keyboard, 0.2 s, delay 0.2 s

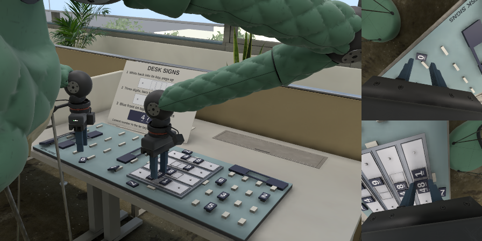R -50 505 955, 0 100 0, -58 0 -82, 33. L -315 487 1096, 0 100 0, -1 0 100, 42. Camera 560, 1 34 94, 100 -3 0

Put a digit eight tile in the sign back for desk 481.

R> f2 x6 L> f7
